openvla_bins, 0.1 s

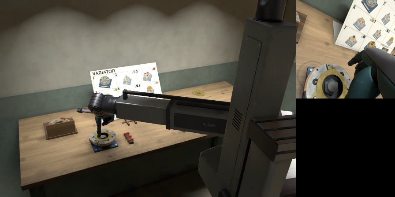R -225 146 1298, -4 89 46, 10 -45 89, 63, tips 15 -8 122, 16 102 119, 6 37 87, -9 32 78, -18 32 70. Base. Camera 1674, 2 -89 -46

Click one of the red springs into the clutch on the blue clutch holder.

139 131 131 128 119 123 138 128 131 128 128 125 129 128 128 128 128 128 128 128 128 128 128 128 128
